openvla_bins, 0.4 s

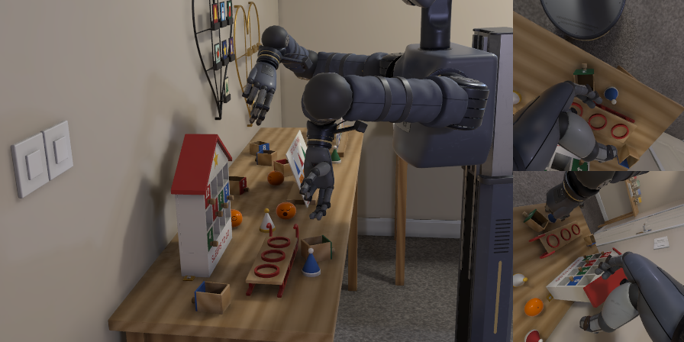R -3 -145 1708, -39 89 24, 7 29 -96, 73, tips 15 3 125, 24 90 126, 6 91 126, -10 41 66, -21 39 59. L 125 71 1510, -43 69 -58, -35 -72 -60, 72, tips 15 -3 125, 24 -90 126, 7 -90 126, -10 -41 66, -22 -39 59. Base. Camera 667, -4 -96 -29

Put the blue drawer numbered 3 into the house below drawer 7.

128 128 128 128 128 128 194 128 128 128 128 128 128 128 128 128 128 128 128 128 128 128 123 131 119 142 71 139 192 128 128 128 128 128 128 128 128 128 128 128 128 128 128 128 128 128 128
